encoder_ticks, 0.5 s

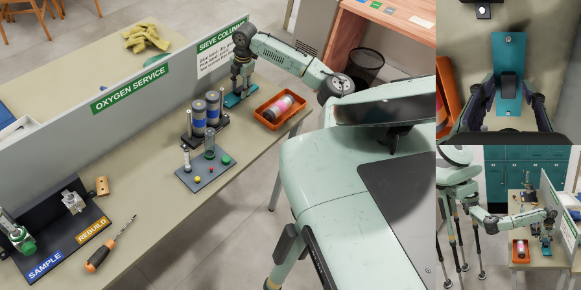R joints 33 97 -82 78 95 -100 -76, 816 62 41, 0 0 -100, 85 53 0, 50. Torso joints 612. Base. Camera -168 407 961, 61 -16 -78, -23 -97 3
2426,3147,1116,2935,3126,916,1178,50,612,0,0,2048

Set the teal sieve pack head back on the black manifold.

2427,3154,1107,2935,3135,923,1177,0,612,0,0,2048
